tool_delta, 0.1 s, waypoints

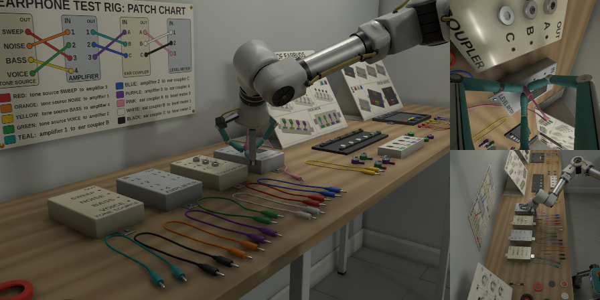R 50 293 1072, -5 82 58, -8 -58 81, 11, tips 0 -11 161, 11 5 165, -12 5 165. Base. Camera 318, 0 25 97, 100 0 0

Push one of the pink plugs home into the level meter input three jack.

R500502487523501500499t500500500i499500500m500500500 B500500500
